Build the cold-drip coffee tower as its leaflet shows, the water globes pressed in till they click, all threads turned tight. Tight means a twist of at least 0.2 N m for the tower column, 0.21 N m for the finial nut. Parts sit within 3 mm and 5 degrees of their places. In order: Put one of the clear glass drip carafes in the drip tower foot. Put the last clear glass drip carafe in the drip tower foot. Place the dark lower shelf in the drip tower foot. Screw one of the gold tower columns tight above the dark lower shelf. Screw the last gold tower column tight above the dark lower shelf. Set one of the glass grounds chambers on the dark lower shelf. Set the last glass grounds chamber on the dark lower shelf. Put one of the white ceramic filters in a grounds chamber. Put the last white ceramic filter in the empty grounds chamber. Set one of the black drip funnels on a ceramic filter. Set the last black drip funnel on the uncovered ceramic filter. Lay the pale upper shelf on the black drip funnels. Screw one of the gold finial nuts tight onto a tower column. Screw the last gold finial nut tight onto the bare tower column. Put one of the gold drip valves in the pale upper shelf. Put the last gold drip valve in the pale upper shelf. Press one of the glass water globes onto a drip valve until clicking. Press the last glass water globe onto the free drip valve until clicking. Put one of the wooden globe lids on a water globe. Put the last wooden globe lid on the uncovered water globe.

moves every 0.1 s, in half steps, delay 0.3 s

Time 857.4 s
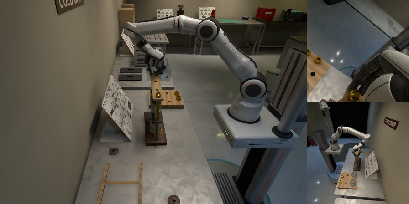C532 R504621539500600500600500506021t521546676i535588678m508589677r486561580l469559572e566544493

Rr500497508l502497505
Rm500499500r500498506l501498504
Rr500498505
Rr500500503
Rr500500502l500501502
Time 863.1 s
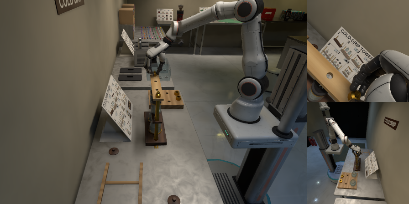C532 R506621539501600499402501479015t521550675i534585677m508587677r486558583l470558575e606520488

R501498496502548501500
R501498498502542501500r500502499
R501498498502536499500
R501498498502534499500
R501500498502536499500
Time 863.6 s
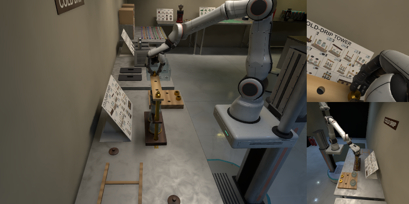C532 R505621539500600499404500528015t521550675i534585677m508587677r486560580l469560572e614516478

R501500498502536499500
R501498498502536499500
R499498498500536500500
R499500498500538500500
R499500498501538498500
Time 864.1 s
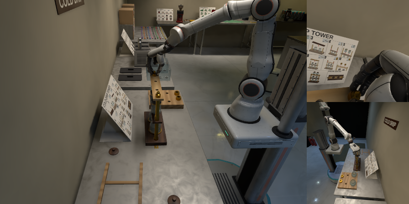C532 R505621539500600500418500558015t521550675i534585677m508587677r486561580l469560572e616516475

R499500498501540498500
R501500498502542499500
R499500498502556499500
R500500500499574498500
R498500501499588498500
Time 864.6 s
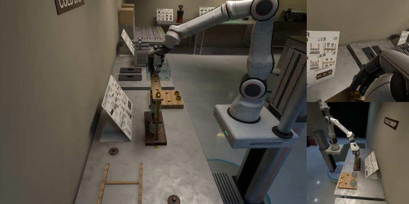C532 R505621538500600499445500583015t521550675i534585677m508587677r486561580l469560572e614516474

R498500501499594498500
R499500502499596498500
R501500502499596498500
R501500502499598496500
R501500502499600496500t505531488i496483494
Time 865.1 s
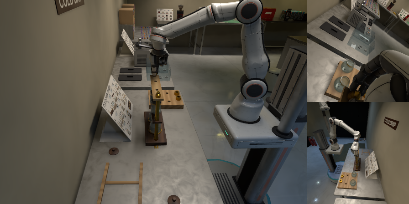C532 R505621538499600500517501599015t521550675i534585677m508587677r486561580l469560572e600520477

R501500504498602499500
R503500503498602499500
R503500503498602499500t505526490i497485495m500487494
R502500501498570501500t502512497i499494498m500495498
R504500501498526501500t499500500i500501500m500501500
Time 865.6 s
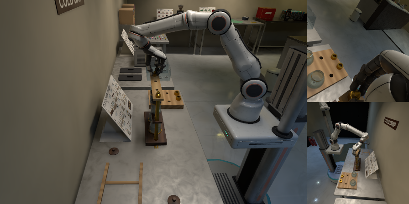C532 R504621539499600500589500546015t521550676i533586677m508587677r486561580l469560572e575534485

Rt500499500i500501500m500501500
Rt500499499i500502500m500502500
Rt500499499i500502500m500503500
Rt500496500i500505500m500505500r500500501l500500501
Rt501491500i500508500m500508500r500500504l500499502
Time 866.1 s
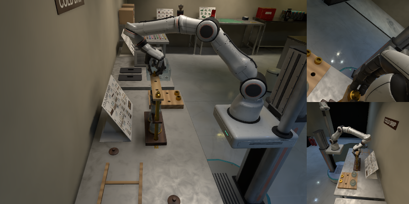C532 R504621539500600500600500507019t521547676i534587678m508588677r486561580l469560572e566544493

Rt501491501i500506500m500505500r500499506l501497507
Rt501495501m501502501r500497510l502495507
Rt500499501l501498507
Rr499500504l500500504
Rr500500503l500501504
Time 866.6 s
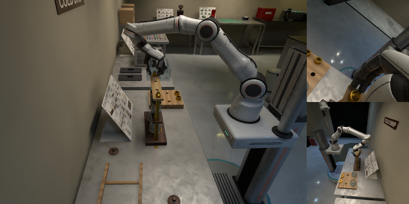C532 R504621540500600500600500507036t521538676i534595678m508596677r486560585l469557577e566544493

hold
Rr500499502
R501498498500498500500t500499500r500499502l501499501
R501498498500466500500
R501498498500426500500
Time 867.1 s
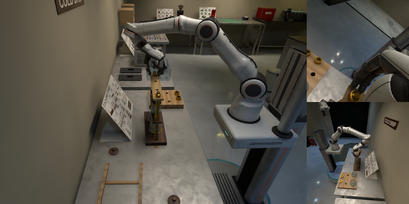C532 R504621540500600500600500507036t521538677i534595678m509595678r486558592l470556584e566544493

R503496495500402500500
R505494495502398501500
R503496495502398501500
R503496495502398501500
R503496497502400501500
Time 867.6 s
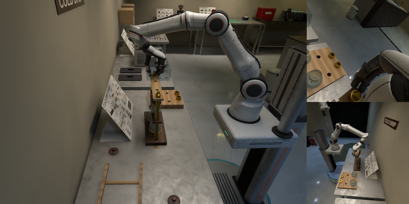C532 R504621539501600499581500558037t521537677i534595678m509595678r486557594l470555585e573535487

R505496496501402502500
R505496496501404502500
R505496496501410504500
R505496496501416504500
R506498498501430504500
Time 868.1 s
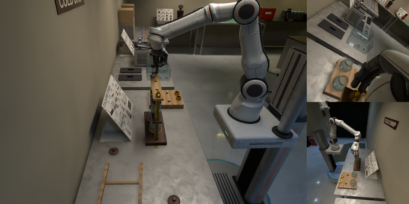C532 R505622539502600499501501600037t521537677i534595678m509595678r486557594l470555585e598520477

R504498501501448504500
R502498501501458502500
R502496501499460502500
R502498501499462502500
R502498501499464502500
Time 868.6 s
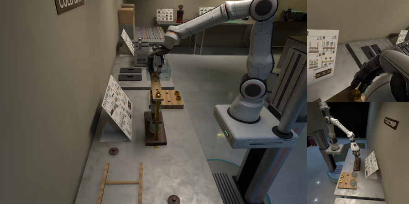C532 R505622538502600500439501580037t521537677i534595678m509595678r486557594l470555585e614516474

R502498501499464502500
R502498501501464502500
R502498501501464502500
R502498501498464501500
R502498501498464501500
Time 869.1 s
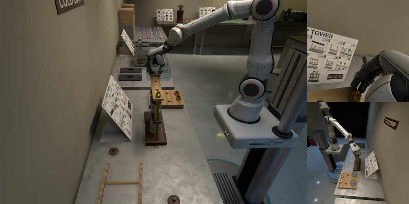C532 R505621538501600500415501553037t521537677i534595678m509595678r486557594l470555585e616516475

R500498500498464501500
R501498502498458501500
R501498502499452502500
R501500502499450502500
R501500502498448501500
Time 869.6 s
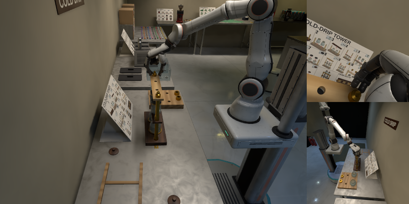C532 R506621539501600501402501521037t521537677i534595678m509595678r486557594l470555585e614516478

R501500502498438499500
R502500501496426499500
R501500502496418499500
R501500502498410499500
R501500502498404499500t500502500i500498501m500498500
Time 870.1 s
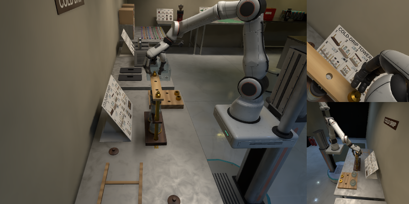C532 R505621539500600502405501468037t521537677i534595678m509595678r486557594l470555585e607519486

R501500502497404497500t500505499i500499500m500498499r500500499
R498502501497408497500t500503500i500499500m500498500r499500500
R498502499497436497500t500505500i500494500m500495500r499500500
R499500498498472494500i500495500r500500501
Rt500504500i500495500m500495500
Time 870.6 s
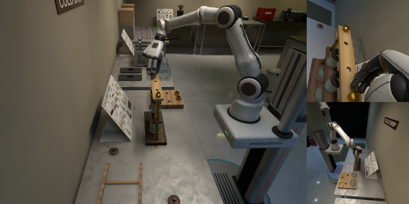C532 R505621540498600502462501407033t521540676i534594678m509593678r486557594l470555585e590531503

Rt500501500m500499500
R502500499t500508498i499495499m499496499r500500498l500501498
Rt501515496i499492498m499493497r500500496l501500496
Rt501518494i498491497m499491496r500500496l501501496
R504498499500502500500t501511497i499493498m500495498r500500496l501501496
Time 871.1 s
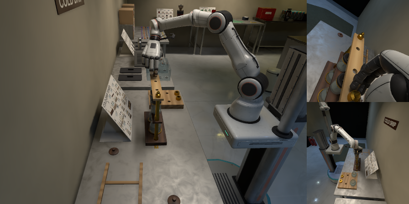C532 R505621540500600501482501402023t522544677i534589678m509589678r486557594l470555585e583537507

R503498497501526502500t502519493i498489496m500491496r500500496l501501496
R503498497501562502500t503527490i498485495m500487494r500500496
R505496496501584502500t504530489i497484495m499486494r500501496l500501497
R505496496501590502500t504530488i497484494r500501496l500501497
R505496496501590504500t504531488i497483494m499485494r500501496l500501497
